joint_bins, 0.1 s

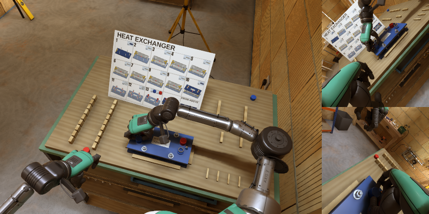R joints 99 63 -88 106 102 -55 -21, 517 -167 76, 4 0 -100, 49 87 2, 12, tips 17 28 108, 17 64 109, 6 45 63, -11 43 56, -22 42 51. L joints 110 52 -90 118 96 -58 8, 451 47 131, 0 0 -100, -50 86 0, 21, tips 17 -21 107, 17 -72 107, 6 -44 74, -10 -40 66, -21 -39 59. Torso joints 220. Base. Camera 99 9 907, 50 -32 -81, -50 -87 4

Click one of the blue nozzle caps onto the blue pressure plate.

128 128 128 128 128 128 128 38 128 126 128 128 130 128 128 128 128 128 128 128 128 128 128 129 117 123 110 126 130 130 59 128 128 128 128 128 128 128 128 128 128 128 128 128 128 128 129 128 128 128
